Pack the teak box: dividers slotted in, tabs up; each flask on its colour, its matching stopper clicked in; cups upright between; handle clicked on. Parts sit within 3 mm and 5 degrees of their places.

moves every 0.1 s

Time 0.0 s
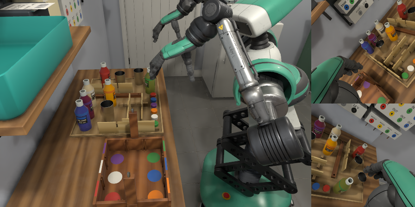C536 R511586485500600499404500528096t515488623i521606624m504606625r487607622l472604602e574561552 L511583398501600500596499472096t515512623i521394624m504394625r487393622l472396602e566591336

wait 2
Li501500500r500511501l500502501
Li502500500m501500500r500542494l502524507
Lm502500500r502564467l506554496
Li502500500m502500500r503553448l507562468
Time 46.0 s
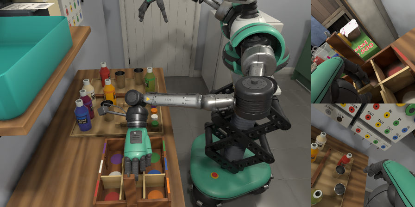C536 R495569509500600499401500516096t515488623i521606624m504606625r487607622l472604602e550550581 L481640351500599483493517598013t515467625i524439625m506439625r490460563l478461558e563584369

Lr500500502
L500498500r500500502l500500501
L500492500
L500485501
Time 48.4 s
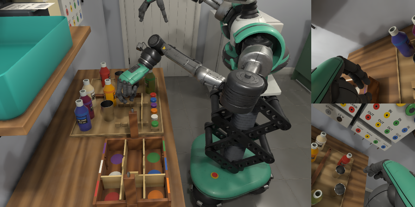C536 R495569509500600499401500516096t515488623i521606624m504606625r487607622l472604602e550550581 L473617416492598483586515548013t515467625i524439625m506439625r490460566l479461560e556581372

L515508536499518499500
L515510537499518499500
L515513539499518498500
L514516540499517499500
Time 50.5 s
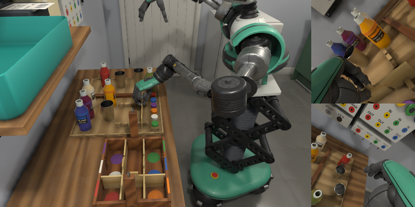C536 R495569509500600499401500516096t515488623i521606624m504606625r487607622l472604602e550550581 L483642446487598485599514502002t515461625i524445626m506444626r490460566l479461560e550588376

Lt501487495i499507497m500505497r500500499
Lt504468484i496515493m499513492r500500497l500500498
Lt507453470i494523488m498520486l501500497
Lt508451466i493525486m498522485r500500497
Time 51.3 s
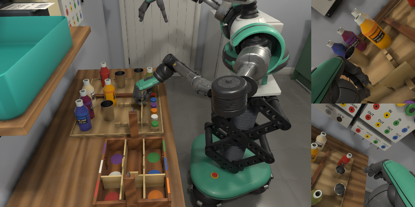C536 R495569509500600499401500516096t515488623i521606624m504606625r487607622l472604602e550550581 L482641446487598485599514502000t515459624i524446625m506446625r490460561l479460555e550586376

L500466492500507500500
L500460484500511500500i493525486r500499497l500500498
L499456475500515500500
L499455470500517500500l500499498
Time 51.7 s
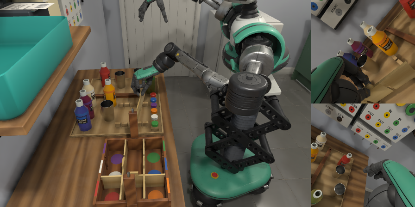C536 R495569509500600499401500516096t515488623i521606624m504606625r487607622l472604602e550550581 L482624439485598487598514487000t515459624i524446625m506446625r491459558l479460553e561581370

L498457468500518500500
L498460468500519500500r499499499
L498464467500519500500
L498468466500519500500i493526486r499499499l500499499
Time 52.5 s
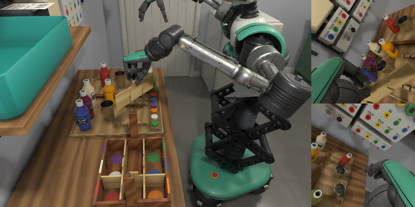C536 R495569509500600499401500516096t515488623i521606624m504606625r487607622l472604602e550550581 L481596413480598497578514439000t515459624i524446626m506446625r490458556l478458551e580578365

L499479464499519500500
L500482464500519500500
L500489464500517499500
L500497466499515500500
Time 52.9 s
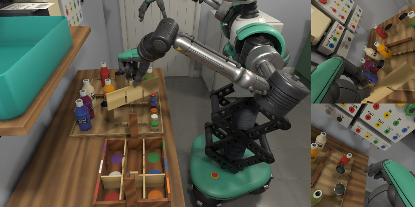C536 R495569509500600499401500516096t515488623i521606624m504606625r487607622l472604602e550550581 L481588397480598503558514420000t515459624i524446626m506446625r490458556l478458551e577578365

L499507469499515500500
L499516470499515500500
L498527471499516500500
L498535472499517500500
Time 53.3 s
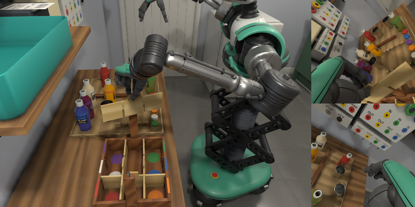C536 R495569509500600499401500516096t515488623i521606624m504606625r487607622l472604602e550550581 L481592384481598507539514409000t515459624i524446626m506446625r490458556l478458551e572578366

L498543474499518500500
L498546477499518500500
L498544482499515500500
L498539487499512500500
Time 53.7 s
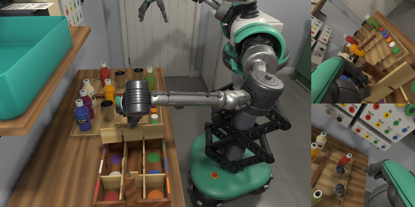C536 R495569509500600499401500516096t515488623i521606624m504606625r487607622l472604602e550550581 L481611373484598511514513402000t515459624i524446626m506446625r490458556l478458551e565580368

L499531492499508500500
L500522496499504500500
L500511499499502500500
hold
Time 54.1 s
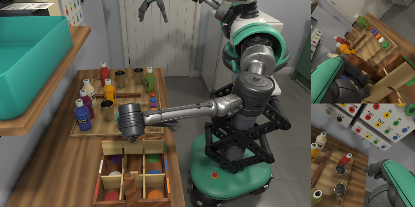C536 R495569509500600499401500516096t515488623i521606624m504606625r487607622l472604602e550550581 L480623370485598512503513401000t515459624i524446626m506446625r490458556l478458551e561582370

hold
hold
L500503499500499499500
L500505499500499498500
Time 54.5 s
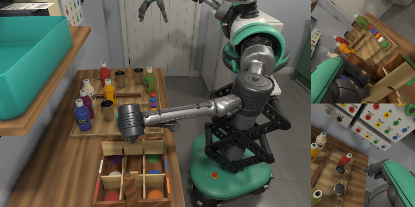C536 R495569509500600499401500516096t515488623i521606624m504606625r487607622l472604602e550550581 L480624370486598512504512401000t515459624i524446626m506446625r490458556l478458551e561582370

L500504500
hold
hold
hold
L500501500
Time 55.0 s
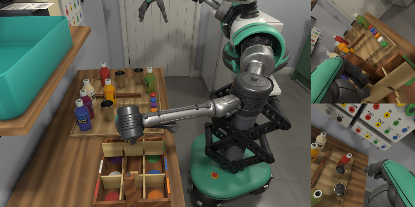C536 R495569509500600499401500516096t515488623i521606624m504606625r487607622l472604602e550550581 L480625370487598512504512401000t515459624i524446626m506446625r490458556l478458551e560582370

L500503500
L500505500
L500505500t509453468i493526485r500499500
L500505500
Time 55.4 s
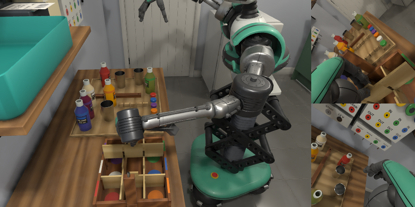C536 R495569509500600499401500516096t515488623i521606624m504606625r487607622l472604602e550550581 L480627370487598512504512401000t515459624i524446626m506446625r490458556l478458551e560582370

L500505500
hold
hold
hold
L500504501500499500500
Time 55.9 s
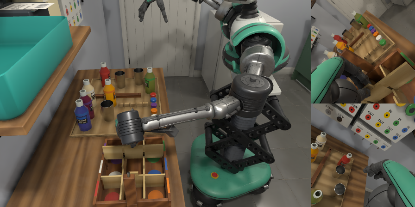C536 R495569509500600499401500516096t515488623i521606624m504606625r487607622l472604602e550550581 L480628370487598512504512401000t515459624i524446625m506446625r490457556l478458551e560583370

L500509501
L500512500
L500511500
L500511501
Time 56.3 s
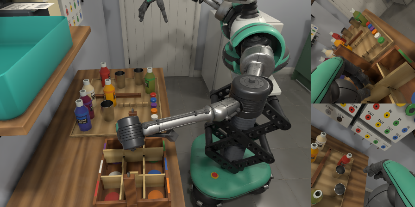C536 R495569509500600499401500516096t515488623i521606624m504606625r487607622l472604602e550550581 L480633370487598512505512401000t515459624i524446625m506446625r490457556l478458551e560584370

L500511501
L500511500
L500511500
L500510500
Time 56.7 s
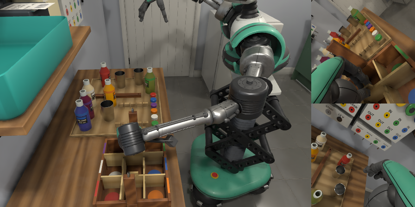C536 R495569509500600499401500516096t515488623i521606624m504606625r487607622l472604602e550550581 L480638370487598512505512401000t515459624i524446625m506446625r490457556l478458551e560585370

L500509500
L500506500
hold
hold
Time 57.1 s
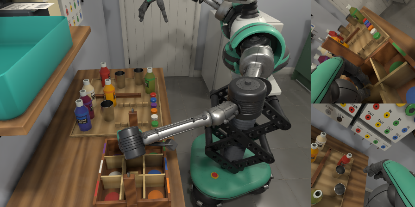C536 R495569509500600499401500516096t515488623i521606624m504606625r487607622l472604602e550550581 L480640370487598512505513401000t515459624i524446625m506446625r490457556l478458551e559585371

hold
L500502500
L500504500
hold
hold
L500504500500500499500
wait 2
L500505500
L500506500
hold
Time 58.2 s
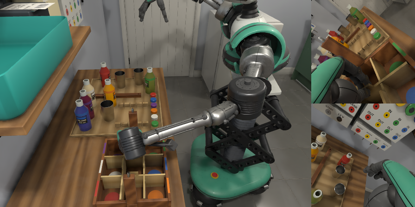C536 R495569509500600499401500516096t515488623i521606624m504606625r487607622l472604602e550550581 L480640370487598512505513401000t515459624i524446625m506446625r490457556l478458551e559586371

hold
L500508500
L500509500
hold
L500509500
hold
Lt508453467i493524487
hold
L500511500
L500512500
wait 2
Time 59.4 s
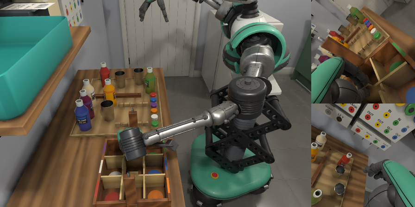C536 R496569510499600499401500516096t515488623i521606624m504606625r487607622l472604602e550550581 L480641370486598512506513401000t515459624i524446625m506446625r490457556l478458551e559586371

L498502499500500500500
hold
hold
hold
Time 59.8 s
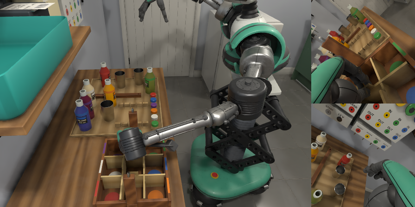C536 R495569509500600499401500516096t515488623i521606624m504606625r487607622l472604602e550550581 L480640370486598512506513401000t515459624i525446625m506445625r490457556l478458551e559586371

L500500500
hold
hold
hold
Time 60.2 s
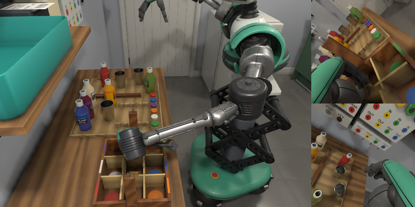C536 R495569509500600499401500516096t515488623i521606624m504606625r487607622l472604602e550550581 L480640370486598512505513401000t515459624i525446625m506445625r490457556l478458551e560585371

L500500500
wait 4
Lt503471486i496514494m499514493
Lt500497499i500501499m500502499
Lt500501500i500499500m499499500
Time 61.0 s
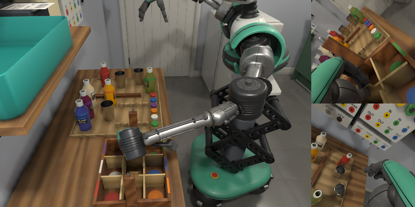C536 R495569509500600499401500516096t515488623i521606624m504606625r487607622l472604602e550550581 L480640370486598512506513401000t516460624i525445626m509445626r490457556l478458551e560585370

Lt500501500i500499500m498499500
Lt500501499i500498500m499498499
Lt500502499i500498499m500498499
Lt500507499i500493499m500493499r500501502l500501501
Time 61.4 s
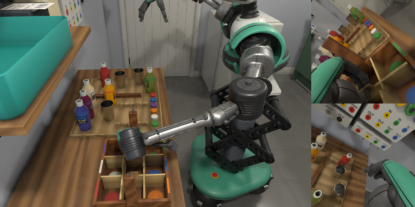C536 R495569509500600499401500516096t515488623i521606624m504606625r487607622l472604602e550550581 L480640370486598512506513401004t515462624i525443625m506442625r490457556l478458551e560585370

Lt500507500i499494500m500494500r500502506l501502505
Lt500504501i499497501m500497501r500501505l500501504
Lm500501501r500501503l500501503
Lm500502500r500500502l500500502
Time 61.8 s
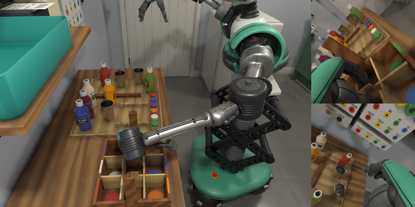C536 R495569509500600499401500516096t515488623i521606624m504606625r487607622l472604602e550550581 L480640370486598512506513401015t515468624i524438626m506438626r490459561l478460555e560585370

Lr500500502
Lr500500502
Lr500500502l501500502
Lr500500502
L500499500r500500502
L500497501500500499500l500500502
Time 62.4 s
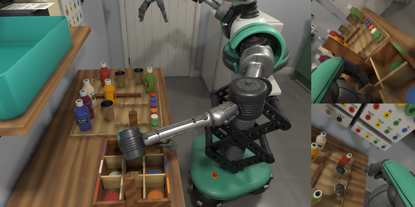C536 R495569509500600499401500516096t515488623i521606624m504606625r487607622l472604602e550550581 L480640370486598512506513401014t515468625i524439626m506439625r490459565l479460558e560585371

L503494501r500501501
L508490501r500501501
L515485502t500501499i500499499m500499500
L522481506
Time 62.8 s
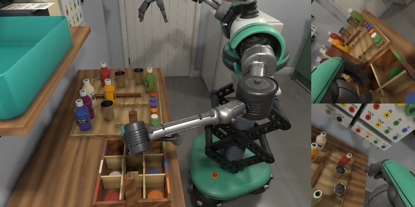C536 R495569509500600499401500516096t515488623i521606624m504606625r487607622l472604602e550550581 L484635371487598512506513401014t515468624i524439625m506439625r490460566l478460559e564584369

L527478512t500504500i500496500m500496500
L528476521
L525477531t500505500i500495500m500495500
L519481541
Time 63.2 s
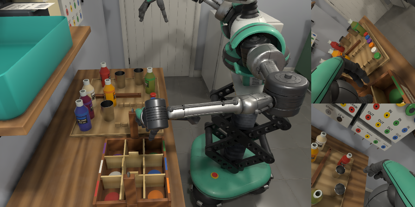C536 R495569509500600499401500516096t515488623i521606624m504606625r487607622l472604602e550550581 L494627380486598512506513401022t515471624i524435625m506435625r490460566l478460559e579578365

L512486549500501499500t500504500i500496500m500496500
L506490553t500504500i500497500m500496500
L503492555499500498500t500505500i500495500m500495500
L501493556499500498500
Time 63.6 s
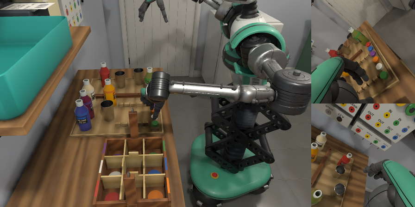C536 R495569509500600499401500516096t515488623i521606624m504606625r487607622l472604602e550550581 L497622405489599510506511401033t515477624i524429625m507429625r490460566l478460559e583576364

L499494556499500498500t500504500i500496500m500496500
L498494555499500498500t500504500i500496500m500497500
L499493555498500498500t500505500i500496500m500496500
L499492555498500497500t500504500i500496500m500496500
